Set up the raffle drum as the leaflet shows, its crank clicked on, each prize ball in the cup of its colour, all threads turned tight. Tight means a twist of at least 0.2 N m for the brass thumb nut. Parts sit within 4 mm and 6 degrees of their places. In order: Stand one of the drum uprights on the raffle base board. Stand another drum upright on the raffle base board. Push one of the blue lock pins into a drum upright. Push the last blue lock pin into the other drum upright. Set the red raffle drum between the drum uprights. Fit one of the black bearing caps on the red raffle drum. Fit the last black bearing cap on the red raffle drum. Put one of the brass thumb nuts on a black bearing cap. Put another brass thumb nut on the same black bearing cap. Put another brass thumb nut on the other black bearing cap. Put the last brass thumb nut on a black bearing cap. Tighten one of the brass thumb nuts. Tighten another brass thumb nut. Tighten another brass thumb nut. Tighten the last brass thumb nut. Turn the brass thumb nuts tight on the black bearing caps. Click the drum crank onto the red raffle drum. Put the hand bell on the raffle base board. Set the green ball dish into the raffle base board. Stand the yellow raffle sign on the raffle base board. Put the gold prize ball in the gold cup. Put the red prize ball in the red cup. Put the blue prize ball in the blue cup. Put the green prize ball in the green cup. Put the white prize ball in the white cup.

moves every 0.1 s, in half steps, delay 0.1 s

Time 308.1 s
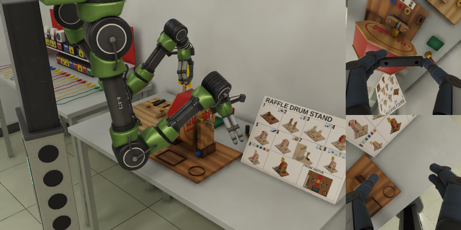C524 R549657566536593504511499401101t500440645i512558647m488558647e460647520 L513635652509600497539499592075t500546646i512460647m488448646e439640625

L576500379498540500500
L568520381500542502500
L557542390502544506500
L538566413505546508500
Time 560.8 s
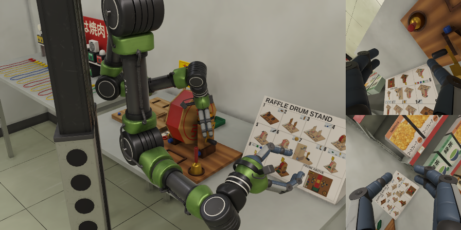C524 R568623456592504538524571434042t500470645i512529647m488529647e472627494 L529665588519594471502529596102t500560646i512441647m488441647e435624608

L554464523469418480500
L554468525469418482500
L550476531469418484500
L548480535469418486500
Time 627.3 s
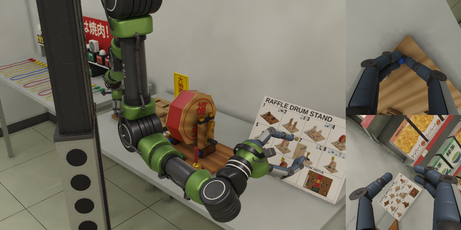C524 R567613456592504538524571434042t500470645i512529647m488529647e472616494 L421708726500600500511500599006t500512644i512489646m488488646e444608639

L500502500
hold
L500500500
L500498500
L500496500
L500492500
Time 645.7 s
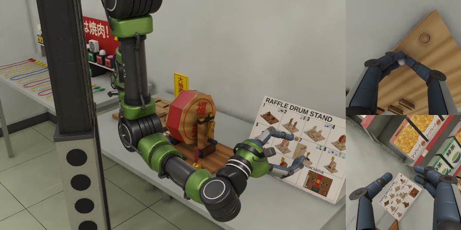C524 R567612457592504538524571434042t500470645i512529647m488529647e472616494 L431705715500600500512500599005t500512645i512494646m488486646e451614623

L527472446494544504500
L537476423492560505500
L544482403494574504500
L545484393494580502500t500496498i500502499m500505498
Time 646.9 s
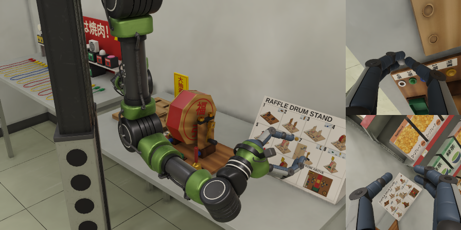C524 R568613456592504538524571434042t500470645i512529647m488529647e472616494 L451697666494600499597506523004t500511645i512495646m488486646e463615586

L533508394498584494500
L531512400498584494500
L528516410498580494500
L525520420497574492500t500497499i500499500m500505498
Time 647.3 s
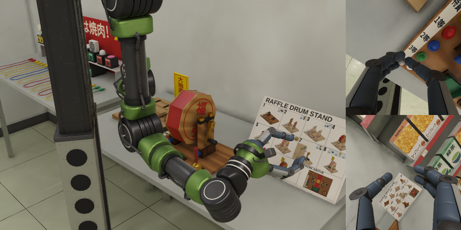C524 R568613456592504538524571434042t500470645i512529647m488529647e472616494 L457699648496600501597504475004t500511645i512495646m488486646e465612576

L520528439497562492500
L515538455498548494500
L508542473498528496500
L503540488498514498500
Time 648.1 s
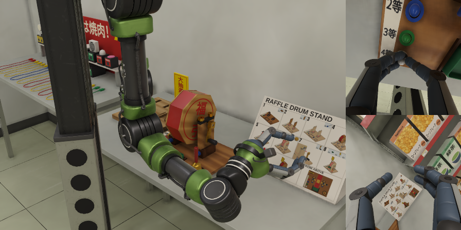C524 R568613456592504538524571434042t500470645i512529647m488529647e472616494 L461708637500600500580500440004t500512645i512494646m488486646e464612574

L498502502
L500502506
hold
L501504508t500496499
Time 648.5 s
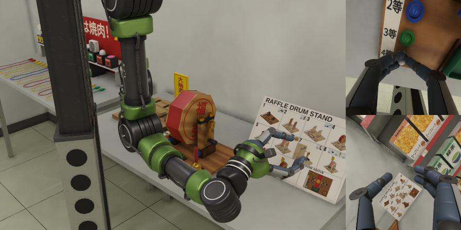C524 R568613456592504538524571434042t500470645i512529647m488529647e472616494 L461708638500600500580500441004t500512645i512495646m488486646e464612574

Lt500495498i500501500m500506498
hold
Li500500501
Li500499501
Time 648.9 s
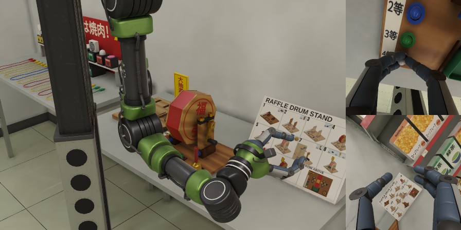C524 R567613456592504538524571434042t500470645i512529647m488529647e472616494 L461708638500600500580500441003t500512645i512495645m488487645e464612575

hold
hold
L498500502
hold
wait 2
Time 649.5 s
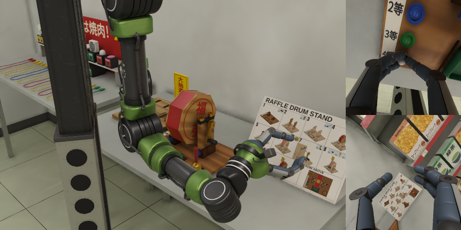C524 R568613456592504538524571434042t500470645i512529647m488529647e472616494 L461708638500600500580500441004t500511645i512495646m488486646e464612575

hold
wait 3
R498494528497500488500t500495501i500506500m500505500 L500502500t500496499m500505499
R498490556492498474500t500492501i500508500m500508500 L500504500t500499500m500501500
R498484592487498459500t500493500 Lt500501500i500499500m500499500
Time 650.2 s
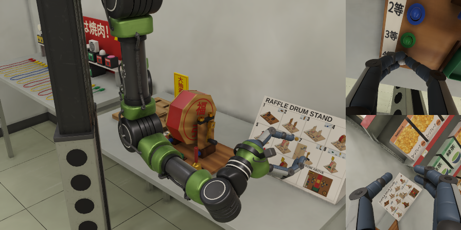C524 R568612457592503538525570434044t500469645i512530647m488530647e472616495 L461708638500600500580500441004t500511645i512495646m488486646e464612575

R496480617485496449500 L498500500t500502500i500498500m500498500
R495478633482496441500i500502500 L498482500t500503500i500496500m500496500
R491476639482496439500 L496460504500500500500t500504499i500493500m500494500
R487476641482494437500 L490442529506502502500t500505500i500488500m500494500
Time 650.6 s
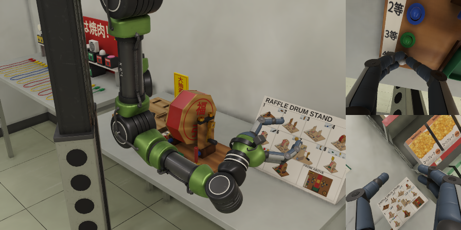C524 R567609474590482540543556429057t500462645i512536647m488536647e466616501 L461707638500600500580500441008t500514645i512494646m488484646e464612575

R483478639482492437500 L484436555514502503500i500490501m500497501
R479480638480490437500 L475442584518504505500t500503501m500501501
R475482640480490435500 L474450600518504505500
R473484640480490433500 L475458606518504503500
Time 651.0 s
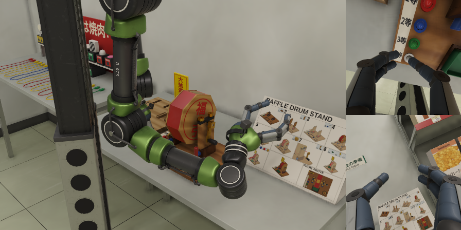C524 R565605497577456546561530426058t500462645i512537647m488537647e460615501 L459698645499600506580504440020t500519645i512483646m488479646e464612574

R471484640479488431500 L478466600516504501500i500499500
R469488638479486431500 L482472587514502501500
R467492636479486429500 L485478573512502501500
R467494636481484427500 L488482557510502501500
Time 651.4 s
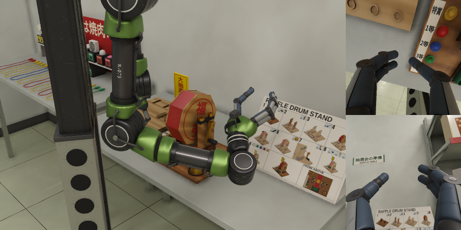C524 R560602521554437556570496429058t500462645i512537647m488537647e461615496 L455692662497599515578511439021t500519646i512482647m488481647e462614583

R465498637483484425500 L491488543
R465502637483482423500 L494492524
R463508637485482421500 L495496512502500500500
R463512637485480421500 L498498504502500500500
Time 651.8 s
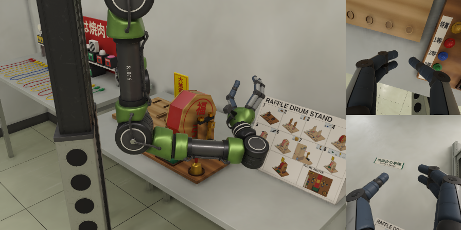C524 R553601543519426565566461436058t500462645i512537647m488537647e470616493 L453689671497598519578514439021t500519646i512481647m488481647e461615589

R463516637487480419500
R463522635487478419500
R463526635489478417500
R463530633489476417500
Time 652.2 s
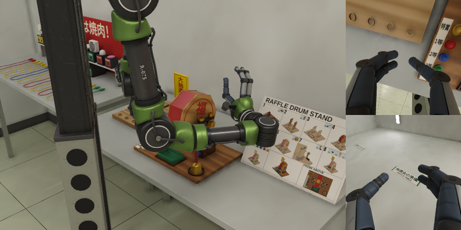C524 R546604566478431569548431446058t500462645i512537647m488537647e484616496 L453689671497598520578515439021t500519646i512481647m488481647e460615589

R463532633490476414500
R465536633492476414500
R465540633494474414500
R466544630494474414500
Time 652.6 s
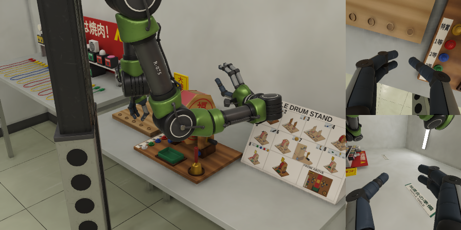C524 R538610588441454566516413454058t500462645i512537647m488537647e497612505 L453689671497598520578515439021t500519646i512481647m488481647e460615589

R468546628494474416500
R468546626496474416500
R470546624498472416500
R470546622498472416500
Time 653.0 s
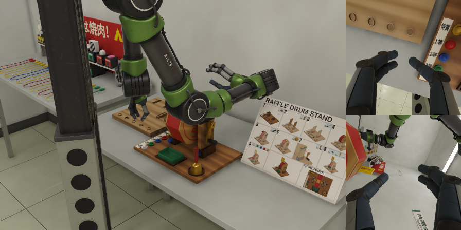C524 R532618610417490555481413455058t500462645i512537647m488537647e506607519 L453689671497598520578515439021t500519646i512481647m488481647e461615589

R470546620500472416500
R471546614501474418500
R473544606503474422500
R476538592504476432500
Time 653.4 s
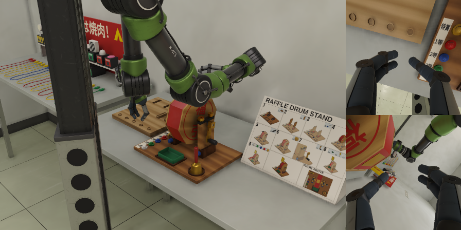C524 R527628630414531541451430448058t500462645i512537647m488537647e509599533 L453689671497598520578515439021t500519646i512481647m488481647e461615589

R477532576502480442500
R482524557503484456500
R487516541502490466500
R491510523503494480500
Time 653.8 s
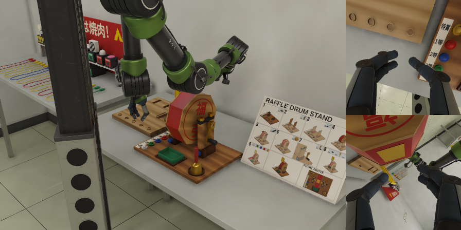C524 R524634644425559531437451440058t500462645i512537647m488537647e507594544 L453689671497598520578515439021t500519646i512481647m488481647e461615588

R495504510
hold
R498498498500500498500
hold
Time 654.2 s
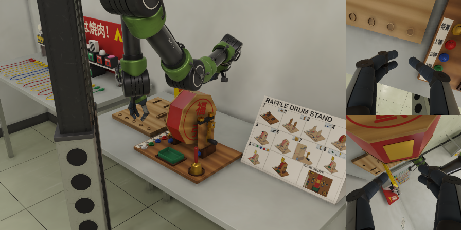C524 R523636647430565530435457437058t500462645i512537647m488537647e505593546 L453689671497598520578515439021t500519646i512481647m488481647e461615588

hold
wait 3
R498498494 L496498498
hold
hold
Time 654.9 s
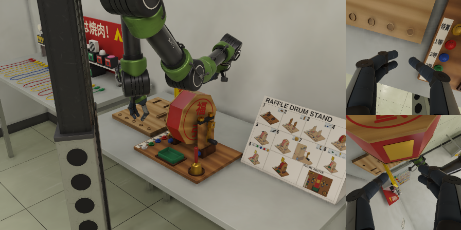C524 R523636647430565529434458438058t500462645i512537647m488537647e505593546 L453689671497598520578515439021t500519646i512481647m488481647e461615588

hold
R496508494
R491518491
R489528487
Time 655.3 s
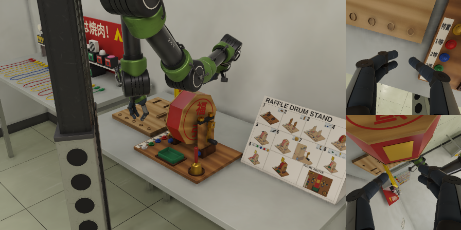C524 R523637646430565529434458438058t500462645i512537647m488537647e505594545 L453689671497598520578515439021t500519646i512481647m488481647e461615589

R487532487
R487532487
R489530489
R491524491
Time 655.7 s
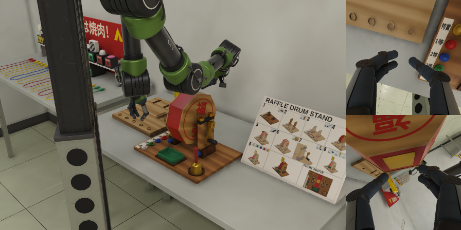C524 R521642645430565529434457438058t500462645i512537647m488537647e504596543 L453689671497598520578515439021t500519646i512481647m488481647e461615589

R493518492
R493508492504500498500
R491502491506500496500
R485500485509500491500
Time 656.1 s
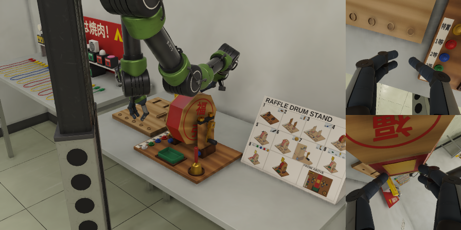C524 R521644644430565530434459437058t500461645i512537647m488537647e503597542 L453689671497598520578515439021t500519646i512481647m488481647e461615589

R479498481513500485500t500501500 L498498496
R474496476517500481500
R468496470521500477500
R466498468522500474500t500501501
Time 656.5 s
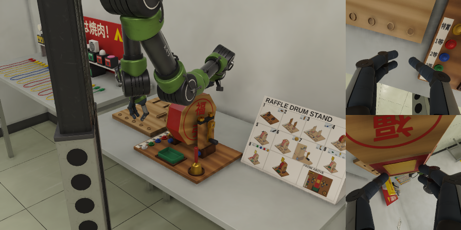C524 R518644642436568536431470434058t500462645i512537646m488537647e499602537 L453689671497598520578515439021t500519646i512481647m488481647e461615589

R464500466524500472500
R464502464526500472500
R464504466524500474500
R468506468523500476500t500501500
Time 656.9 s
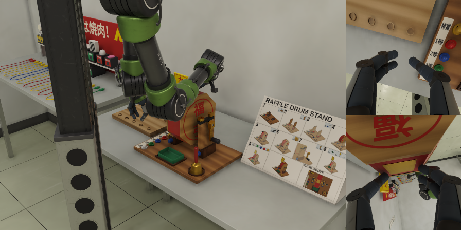C524 R514643637447571546428491432058t500462646i512537646m488537647e490609525 L453689671497598520578515439021t500519646i512481647m488481647e461615589

R472508474519498479500
R479508479513498485500
R485506485507500489500
R491504493502500498500
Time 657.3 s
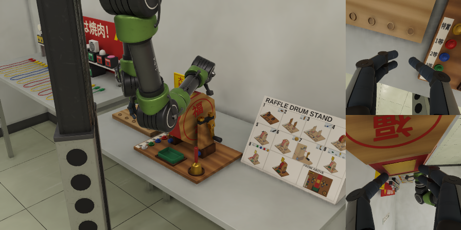C524 R510643633455571554428507431058t500462646i512537647m488537647e484613515 L453689671497598520578515439021t500519646i512481647m488481647e461615589

R498504500496500502500
R506502506493500509500
R513502511487500515500t500502499
R515502515485500517500
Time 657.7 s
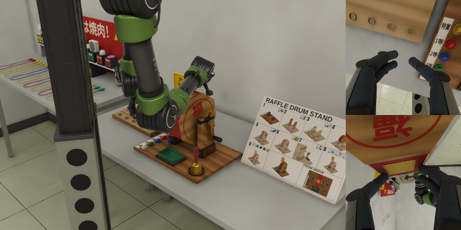C524 R510643634455571553428505431058t500461646i512537647m488537647e484613515 L453689671497598520578515439021t500519646i512481647m488481647e461615589

R517502515483500517500
R515502511485500515500t500502500
R511502507489500511500
R504502502492500507500
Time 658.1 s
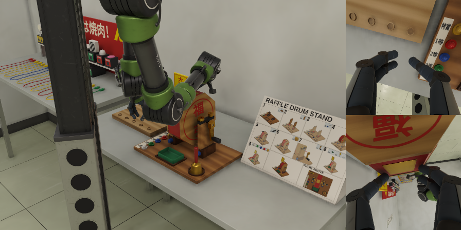C524 R513643636448571547428493431058t500462645i512537647m488537647e488611521 L453689671497598520578515439021t500519646i512481647m488481647e461615589

R500502498
R498500496
R498496496t500501501
R498490496
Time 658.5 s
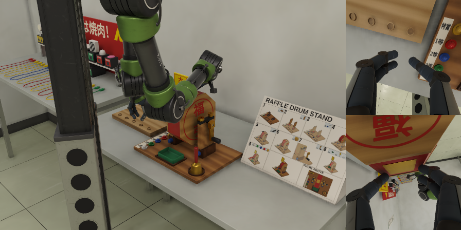C524 R513643637447571546428491431057t500462645i512537647m488537647e489610523 L453689671497598520578515439021t500519646i512481647m488481647e461615589

R498484498
R498484498
Rt500499500
hold
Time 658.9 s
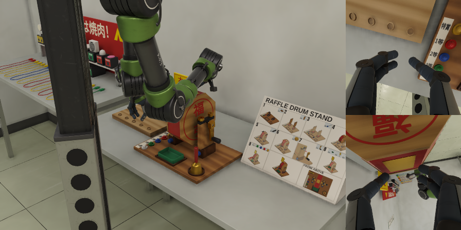C524 R513641637447571546428490432057t500463646i512537647m488537647e489610524 L453689671497598520578515439021t500519646i512481647m488481647e461615589

hold
hold
R500474498t500492500i500508500m500508500 L495482516506500502500t500508500i500492500m500492500
R501452492t500484500i500516500m500516500 L490464537512500503500t500517500i500484500m500484500
R513448461492506495500 L482440563520500505500t500524500i500476500m500476500
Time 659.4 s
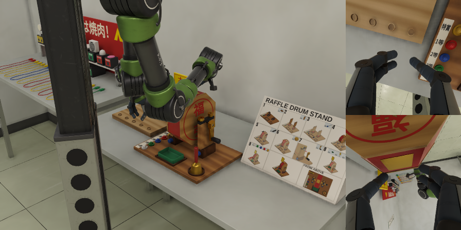C524 R513639637447571546428490432065t500458646i512541647m488540647e489610524 L453688673496598521578516439028t500523646i512478647m488478647e461615589

R525464424483512487500 L477424578524500504500t500526500i500473500m500473500
R533480392479518483500 L475416584526500506500t500520500i500479500m500479500
R536488375479518481500 L477414582526500506500
R538494369481518479500 L481422571524500506500
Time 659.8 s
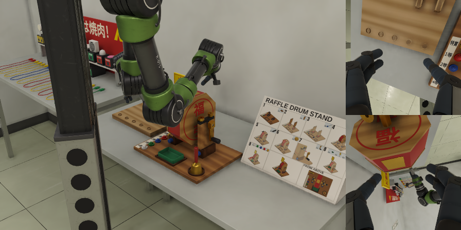C524 R518633625455578543423490438088t500447646i512553647m488552647e488611519 L449676686493594534577526442084t500551646i512450647m488450647e460616592

R537498367481518479500 L482430561522500505500
R537500367481518479500 L485446547518500503500
R535500367481518479500 L488460535514500503500
R534500374481518479500 L493476520
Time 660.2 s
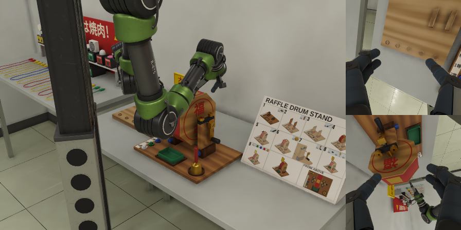C524 R525633604469587538415493447089t500447646i512553647m488552647e483615508 L446665696491589545576535446090t500554646i512447647m488447647e459616597

R530500382481518481500 L497486508
R525500396483514483500 L498494500
R520500410485512487500
R515500429489510489500
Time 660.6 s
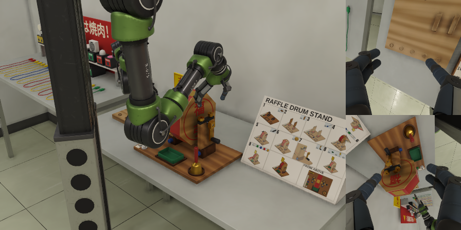C524 R531633585482593532410498456089t500447646i512553647m488552647e477616498 L446663698490588547576537446090t500554646i512447647m488447647e458616598

R513500447491508493500
R508500467496504494500
hold
hold
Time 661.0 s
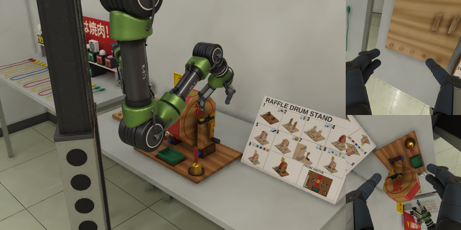C524 R533633577487595529408500460089t500447646i512553647m488552647e473616494 L446663698490588547576537446090t500554646i512447647m488447647e458616598

hold
hold
hold
hold
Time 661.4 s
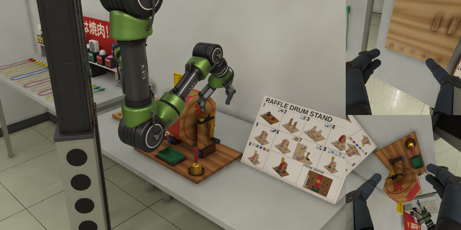C524 R533633576488595528408500460089t500447646i512553647m488552647e473616493 L446663698490588547576537446090t500554646i512447647m488447647e458616598

hold
hold
hold
hold
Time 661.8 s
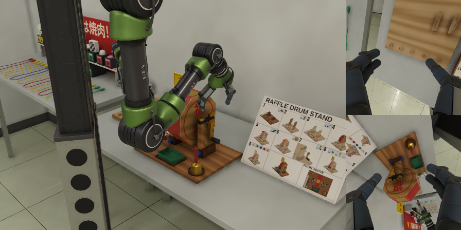C524 R533633576488595528408500460089t500447646i512553647m488552647e473616493 L446663698490588547576537446090t500554646i512447647m488447647e458616598

done
